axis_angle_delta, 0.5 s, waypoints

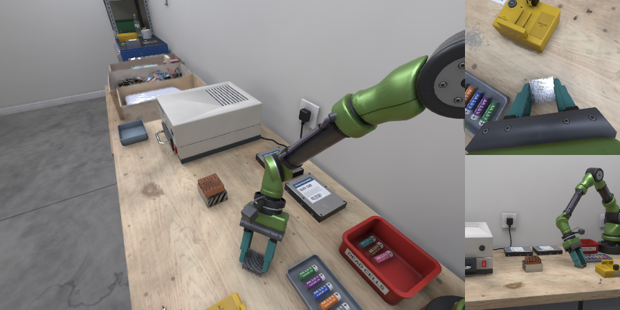R 312 241 22, -34 44 -83, 79 61 0, 44. Camera 107 385 516, 71 -34 -61, -45 -89 -3

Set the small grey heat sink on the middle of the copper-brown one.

position: 0.8 -0.1 3.1; rotation: -0.24 -0.18 -0.95 0.1; gripper: 3.4
